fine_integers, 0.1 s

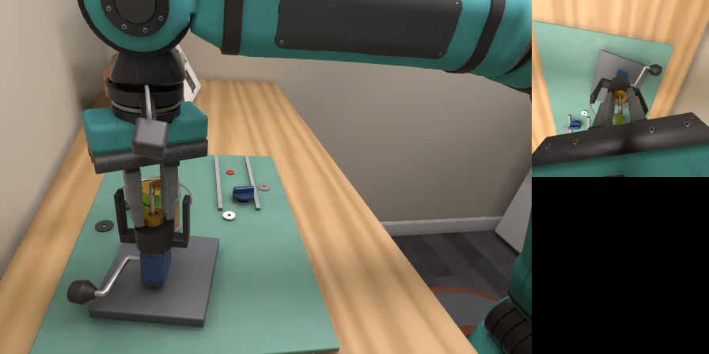R 799 -253 149, 0 0 -100, 100 0 0, 24. Base. Camera 881 82 408, -49 -70 -52, -85 51 11
79908,-25336,14886,22164,22218,12,2374,0,0,0

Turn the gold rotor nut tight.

79888,-25375,14832,28019,14165,-12,1316,-3,0,2
